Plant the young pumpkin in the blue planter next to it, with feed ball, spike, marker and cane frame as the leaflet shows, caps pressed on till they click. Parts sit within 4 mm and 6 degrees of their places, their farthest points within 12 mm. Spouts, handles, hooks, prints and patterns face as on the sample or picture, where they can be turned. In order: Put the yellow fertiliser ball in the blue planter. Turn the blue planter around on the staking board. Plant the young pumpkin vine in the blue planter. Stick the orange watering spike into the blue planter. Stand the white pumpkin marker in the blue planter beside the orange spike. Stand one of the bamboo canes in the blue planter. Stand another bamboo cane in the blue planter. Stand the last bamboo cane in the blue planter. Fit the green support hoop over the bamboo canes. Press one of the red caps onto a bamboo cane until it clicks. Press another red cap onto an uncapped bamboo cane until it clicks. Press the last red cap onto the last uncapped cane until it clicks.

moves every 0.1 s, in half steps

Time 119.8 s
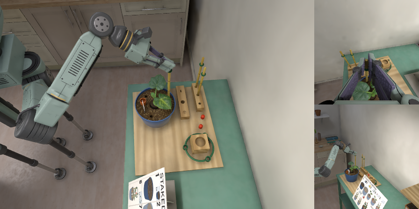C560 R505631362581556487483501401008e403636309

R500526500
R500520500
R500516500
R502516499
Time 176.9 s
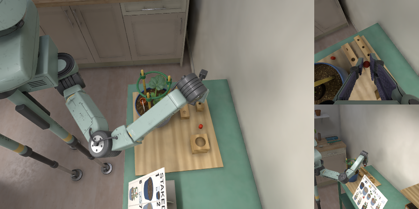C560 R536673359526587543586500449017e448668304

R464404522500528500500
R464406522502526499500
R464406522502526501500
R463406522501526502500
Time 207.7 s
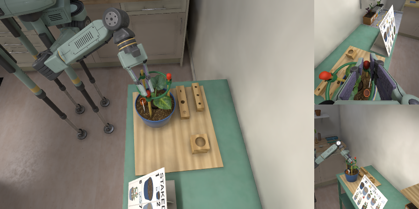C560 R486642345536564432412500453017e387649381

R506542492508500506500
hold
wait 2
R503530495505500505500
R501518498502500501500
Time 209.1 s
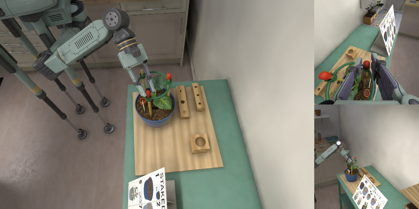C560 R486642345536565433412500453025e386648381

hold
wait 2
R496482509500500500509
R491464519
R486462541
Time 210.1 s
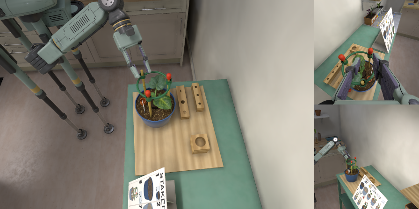C560 R481637364537563432412501453034e382641384

R488542594500500500500e483472513
R498558587498500501500e492478510
R507572573498500499500e510498499
R519586555
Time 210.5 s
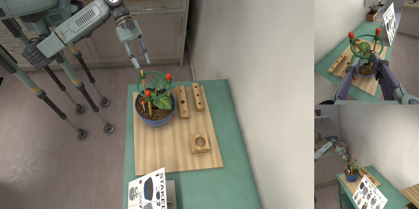C560 R480648382537561430412500453034e381637385

R525596541499500498500
R528598530498500499500
R534598526498500499500
R537594523498500499500
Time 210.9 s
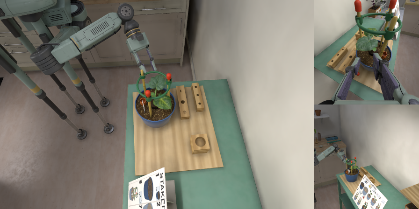C560 R487669389537559429411501454034e389642383

R542594524
R544590519498500499500
R541584514
R528568505
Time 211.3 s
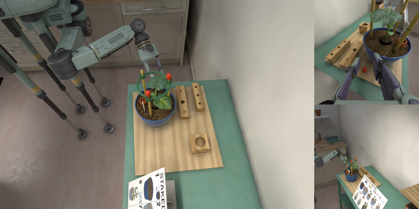C560 R496689394538557427411500454034e402649382

R514550498
R505526497
R502508499
hold
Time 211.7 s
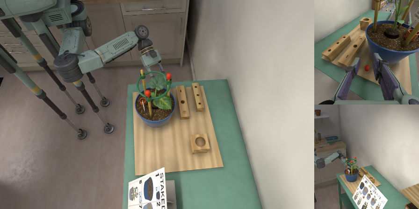C560 R498696393538558428411500454034e405652381

hold
hold
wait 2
R502522493
R505546488
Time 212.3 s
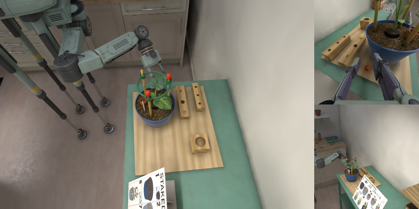C560 R498698393538558428411500454034e404653381

R507558486
R505556488498498501500
R506546490
R504530493
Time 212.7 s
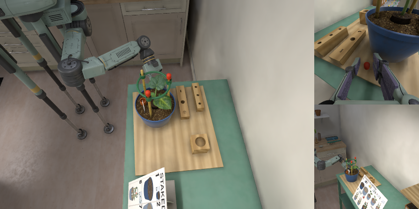C560 R499710390538557428412500453034e405659380

R501514498
hold
hold
hold
R500500500500500500466
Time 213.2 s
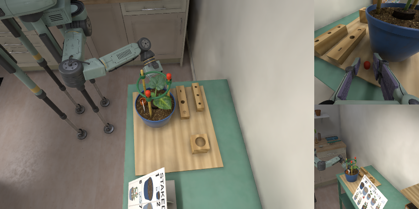C560 R500712390538557428412500453034e405660380

hold
hold
hold
hold
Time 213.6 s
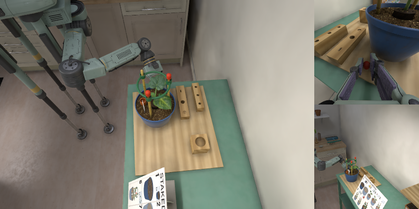C560 R500712390538557428412500453018e406660380

hold
hold
hold
hold
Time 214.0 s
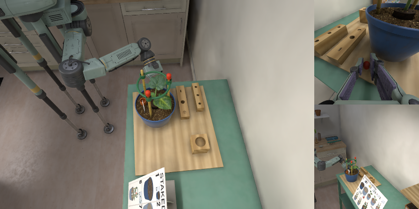C560 R500712390538557428412500453017e405660380

hold
R496478501
R493452504
R483428513500498500500
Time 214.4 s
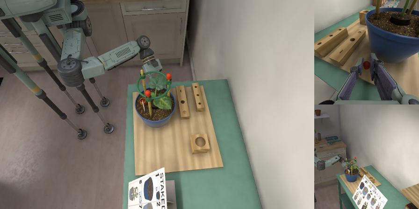C560 R499707390539557428412500453017e404658380

R471414522500496500500e470450506
R465408526
R465406526500496500500
R465404517500496500500
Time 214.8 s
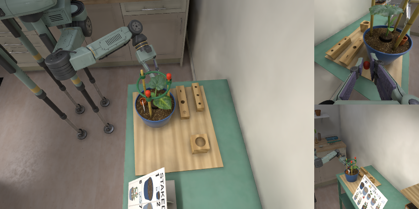C560 R492687396541557429413500450017e397648382

R465404509500496500500
R463402499
R464404489498498501500
R465404478500496500500
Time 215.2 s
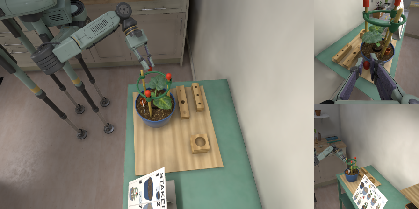C560 R484666396543557430415500448017e387641383

R466404472500496500500
R467408467
R469410463498498501500e464500503
R472414458498496499500e478520495
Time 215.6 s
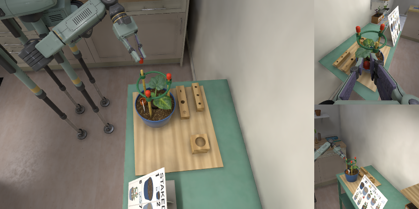C560 R477645389545558432416500445017e377639385

R478426454499494498500e493532489
R490456453500496500500e499530490
R504488460498498501500
R508502475498498501500
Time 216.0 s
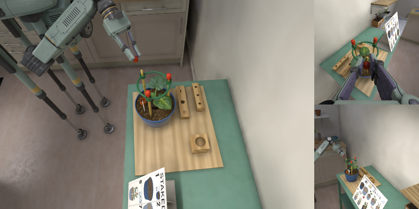C560 R474635380547558433418500442017e376645383

hold
hold
hold
hold
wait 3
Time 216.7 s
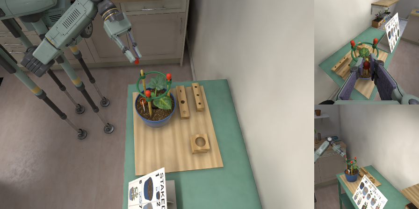C560 R475635379548557433419500442017e376645383

R510502485
R521506470e499494502
R524512465e499494502
R519516470
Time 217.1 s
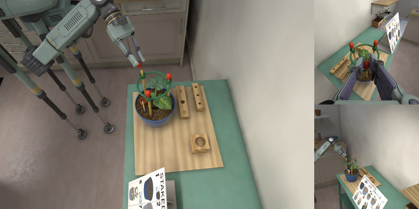C560 R478637374547558433418500442017e376644384

R510516485499500498500
R503518495
R500516500
R500516500
